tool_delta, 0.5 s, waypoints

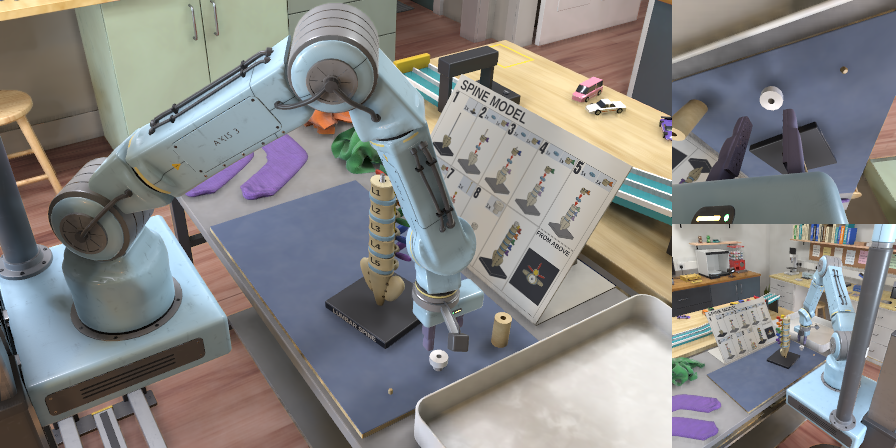R 135 792 796, -1 100 0, -89 0 -45, 38. Base. Camera 871, -1 58 82, 100 2 0

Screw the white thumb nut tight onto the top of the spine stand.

R499500541500500506500 B500500500
